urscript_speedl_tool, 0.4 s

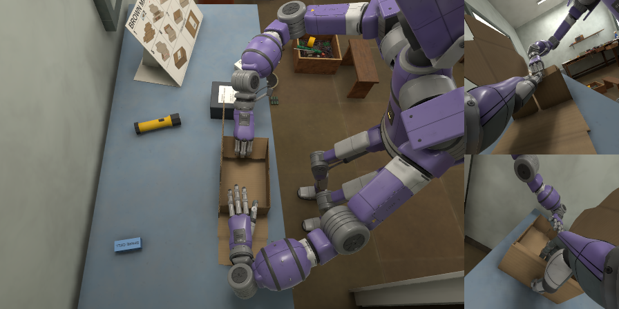R 78 903 495, -1 99 -17, -3 -17 -98, 41, tips 15 17 124, 21 73 125, 4 74 124, -12 71 122. L 75 943 261, 11 84 54, 17 52 -84, 29, tips 56 -104 74, 27 -143 97, 4 -153 102, -17 -142 100. Base. Camera 948, 3 89 46, 100 -4 0

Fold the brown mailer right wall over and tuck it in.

speedl(in_tool([0.000, -0.018, 0.022, 0.14, -0.01, 0.00]), a=5) # right
rq_move(189) # right
set_thumb([0.002, 0.018, -0.001]) # right
set_index([0.000, -0.017, 0.001]) # right
set_middle([0.000, -0.013, 0.000]) # right
set_ring([0.000, -0.003, -0.003]) # right
speedl(in_tool([0.000, 0.000, 0.000, 0.00, 0.00, 0.00]), a=5) # left
rq_move(175) # left
set_thumb([0.000, 0.000, 0.000]) # left
set_index([0.000, 0.000, 0.000]) # left
set_middle([0.000, 0.000, 0.000]) # left
set_ring([-0.001, -0.006, -0.005]) # left
set_base([0.000, 0.000, 0.000])
